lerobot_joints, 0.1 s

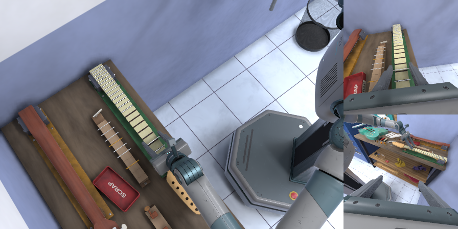R joints 24 57 11 137 -66 92 -10, 394 -251 280, 15 73 -67, 96 -28 -9, 128. L joints 41 63 -51 115 -116 44 7, 642 272 84, 58 -49 -65, -64 -77 0, 57. Torso joints 773. Base. Camera 495 630 1318, 8 -35 -93, -98 -22 0
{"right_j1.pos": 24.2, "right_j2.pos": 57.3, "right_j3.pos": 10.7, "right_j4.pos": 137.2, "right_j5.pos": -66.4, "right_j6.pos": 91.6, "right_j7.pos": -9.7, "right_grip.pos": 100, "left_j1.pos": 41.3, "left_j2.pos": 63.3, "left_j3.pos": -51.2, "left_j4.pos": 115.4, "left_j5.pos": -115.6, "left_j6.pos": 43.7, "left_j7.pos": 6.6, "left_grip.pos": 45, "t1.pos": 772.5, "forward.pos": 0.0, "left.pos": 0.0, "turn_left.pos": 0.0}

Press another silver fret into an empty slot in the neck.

{"right_j1.pos": 24.2, "right_j2.pos": 57.3, "right_j3.pos": 10.7, "right_j4.pos": 137.3, "right_j5.pos": -66.4, "right_j6.pos": 91.6, "right_j7.pos": -9.7, "right_grip.pos": 100, "left_j1.pos": 40.7, "left_j2.pos": 63.0, "left_j3.pos": -51.4, "left_j4.pos": 114.8, "left_j5.pos": -116.1, "left_j6.pos": 42.9, "left_j7.pos": 6.2, "left_grip.pos": 37, "t1.pos": 772.5, "forward.pos": 0.0, "left.pos": -0.2, "turn_left.pos": 0.0}
